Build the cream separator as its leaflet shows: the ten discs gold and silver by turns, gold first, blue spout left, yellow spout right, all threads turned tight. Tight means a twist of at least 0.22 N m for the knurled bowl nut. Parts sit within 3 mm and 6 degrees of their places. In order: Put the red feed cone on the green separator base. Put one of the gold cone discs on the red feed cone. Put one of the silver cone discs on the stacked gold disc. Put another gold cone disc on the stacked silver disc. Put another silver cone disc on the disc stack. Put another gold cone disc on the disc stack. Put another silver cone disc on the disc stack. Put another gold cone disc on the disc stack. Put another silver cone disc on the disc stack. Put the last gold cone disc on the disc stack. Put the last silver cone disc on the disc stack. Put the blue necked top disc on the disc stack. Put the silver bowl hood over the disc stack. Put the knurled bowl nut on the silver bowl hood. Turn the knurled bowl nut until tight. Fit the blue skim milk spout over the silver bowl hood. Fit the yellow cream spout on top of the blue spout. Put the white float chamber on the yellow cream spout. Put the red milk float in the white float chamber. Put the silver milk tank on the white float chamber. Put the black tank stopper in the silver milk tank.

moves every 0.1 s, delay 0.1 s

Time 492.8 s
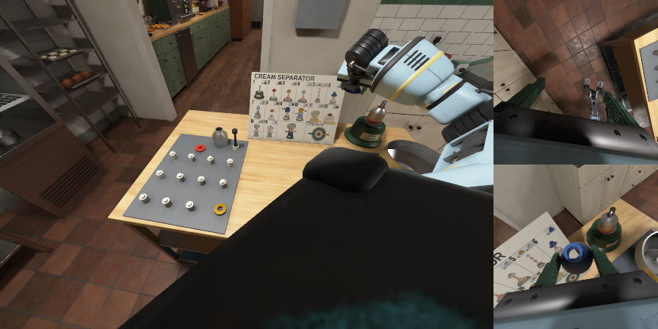C548 R606570411543571556579500438058e619550316 L358558241500600500577500564110e377525169 E460548

R565486512500508499500
R563490513501508499500
R560498512501508499500
R550512510500506499500
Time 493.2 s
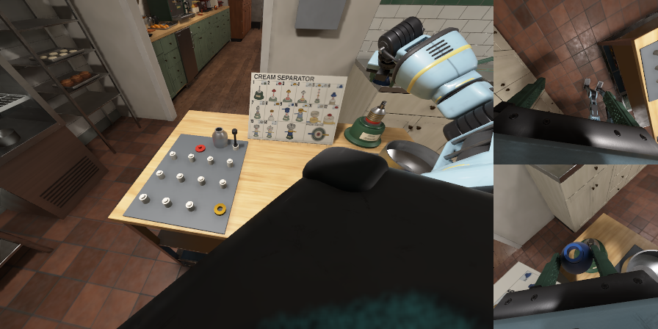C548 R634566417549571550571500429058e619550316 L358559241500600500577500564110e377525169 E460548

R537526508500504499500
R523538505501503499500
R512543502
R504539501e500507498
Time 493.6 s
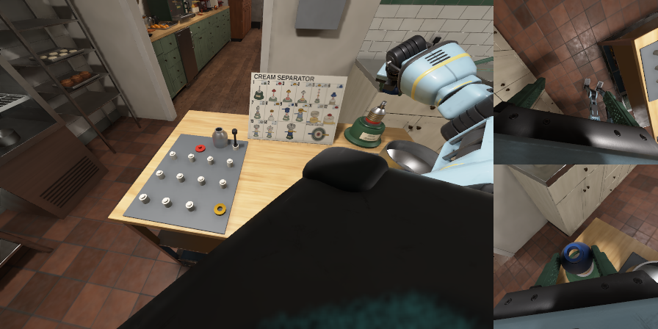C548 R648578420553571547566500425058e618549317 L358559241500600500577500564110e377525169 E460548

R500530500
R498519500
R499510500
hold
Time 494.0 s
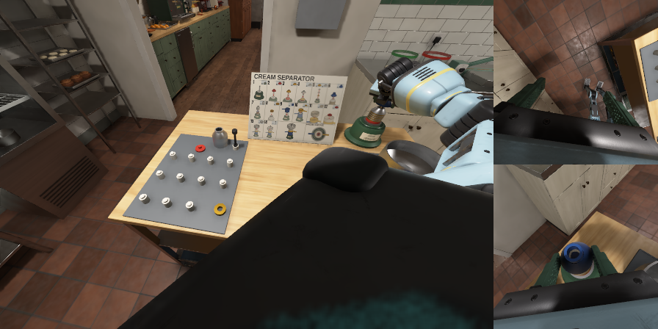C548 R649590420553570547566500425058e619551316 L358558241500600500577500564110e377525169 E460548

hold
hold
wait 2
R500506500
R500511500
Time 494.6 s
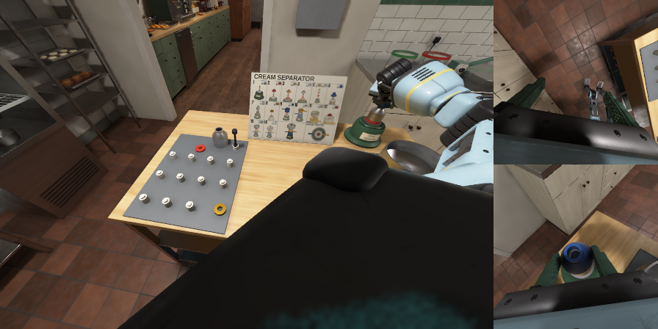C548 R649590420553571547566500425058e619551316 L358558241500600500577500564110e377525169 E460548

R500513500
R500511500
R500508499
R500505500
